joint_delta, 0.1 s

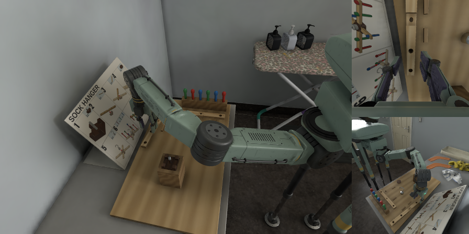R joints -18 109 91 71 -108 -95 -126, 802 -192 81, 0 0 -100, -96 29 0, 46. Torso joints 591. Base. Camera 600 451 757, 9 -71 -70, -100 -4 -9

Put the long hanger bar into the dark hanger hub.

R497496501507503505498500
